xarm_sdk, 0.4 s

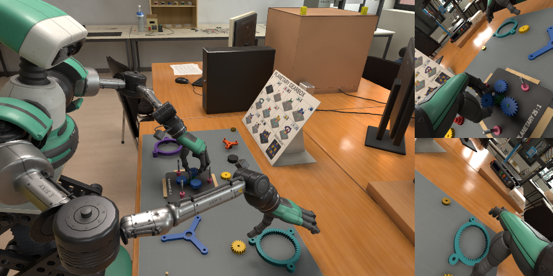R 688 -293 801, 0 0 -100, 100 7 0, 96, tips 15 -34 109, 21 127 109, 4 128 110, -13 127 108, -30 122 87. L 507 26 796, 0 -1 -100, -92 38 0, 28, tips 15 -22 125, 24 -65 126, 6 -65 125, -10 -42 57, -22 -41 51. Base. Camera 401 -784 1377, 16 86 -49, 98 -17 2
right.set_servo_cartesian([687.7, -292.7, 800.9, 179.7, -0.1, 94.0])
right.set_gripper_position(850)
right.move_thumb(14.8, -33.9, 109.0)
right.move_index(20.7, 126.9, 109.4)
right.move_middle(3.9, 128.3, 110.2)
right.move_ring(-12.8, 126.7, 108.1)
right.move_little(-29.8, 121.9, 87.2)
left.set_servo_cartesian([506.6, 25.8, 795.6, 180.0, -0.4, -112.6])
left.set_gripper_position(247)
left.move_thumb(14.8, -22.1, 124.5)
left.move_index(24.1, -65.0, 125.7)
left.move_middle(5.7, -64.9, 125.4)
left.move_ring(-9.8, -42.1, 56.5)
left.move_little(-21.6, -41.4, 51.2)
base.move(0.0, 0.0, 0.0)

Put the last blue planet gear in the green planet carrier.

right.set_servo_cartesian([687.8, -292.6, 801.0, 179.7, -0.1, 94.0])
right.move_thumb(14.8, -30.7, 111.4)
right.move_index(20.6, 124.5, 111.9)
right.move_middle(3.9, 125.3, 112.1)
right.move_ring(-12.8, 125.8, 108.9)
right.move_little(-29.8, 121.7, 88.2)
left.set_servo_cartesian([507.2, 26.3, 784.3, 180.1, -0.3, -112.5])
left.set_gripper_position(115)
left.move_thumb(15.8, -34.4, 121.9)
left.move_index(22.8, -58.0, 124.0)
left.move_middle(6.4, -60.7, 123.4)
left.move_ring(-9.9, -42.3, 56.3)
left.move_little(-21.2, -41.2, 51.5)
base.move(0.0, -0.1, 0.0)
